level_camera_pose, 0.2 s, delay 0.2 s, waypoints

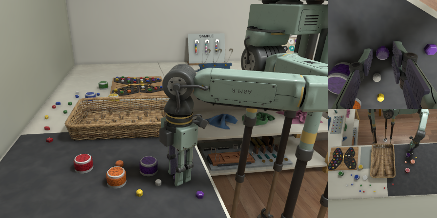R 38 414 537, 0 100 0, 55 0 -84, 33. Base. Camera 437, 0 40 92, 100 0 0
R509603384500600500555500416033 B500500500

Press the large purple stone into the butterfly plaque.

R509603384500600500556500417000
